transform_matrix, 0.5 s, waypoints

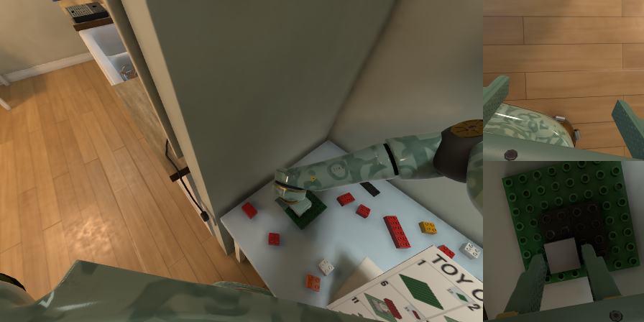R 420 -110 771, 21 -21 -95, -70 -71 1, 39. L -59 315 513, -20 30 -93, 84 55 0, 110. Base. Camera 139 12 1362, 58 10 -81, 16 -99 0
right matrix: 0.683 -0.699 0.211 0.420 -0.666 -0.715 -0.214 -0.110 0.300 0.006 -0.954 0.771; gripper: 0.039
left matrix: -0.510 0.837 -0.199 -0.059 0.780 0.548 0.304 0.315 0.363 0.000 -0.932 0.513; gripper: 0.110
base: 0.000 0.000 0.000

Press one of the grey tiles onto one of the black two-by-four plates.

right matrix: 0.700 -0.699 0.148 0.426 -0.684 -0.715 -0.141 -0.116 0.205 -0.003 -0.979 0.782
left matrix: -0.510 0.837 -0.199 -0.059 0.780 0.548 0.304 0.315 0.363 -0.001 -0.932 0.513
